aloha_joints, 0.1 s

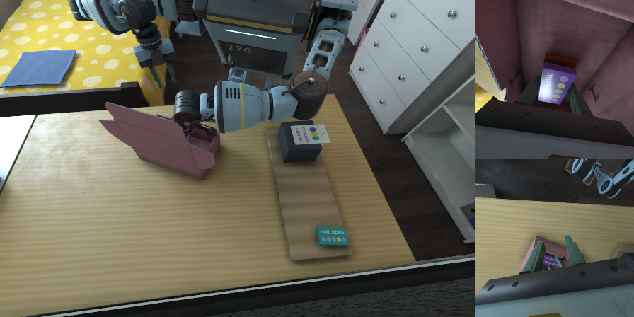R joints 128 68 -74 140 103 -91 34, 363 -238 151, 9 16 -98, -63 77 7, 39. L joints 120 -2 -90 70 94 -70 -23, 529 -147 41, -2 -34 -94, 100 -6 0, 54. Torso joints 296. Base. Camera 886 143 653, -50 -12 -86, -26 96 2
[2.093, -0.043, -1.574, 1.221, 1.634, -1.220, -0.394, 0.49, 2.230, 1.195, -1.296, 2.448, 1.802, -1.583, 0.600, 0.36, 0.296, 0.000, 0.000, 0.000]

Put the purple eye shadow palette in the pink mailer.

[2.077, -0.043, -1.586, 1.215, 1.625, -1.205, -0.401, 0.60, 2.229, 1.196, -1.296, 2.448, 1.801, -1.582, 0.600, 0.36, 0.297, 0.000, 0.000, 0.000]
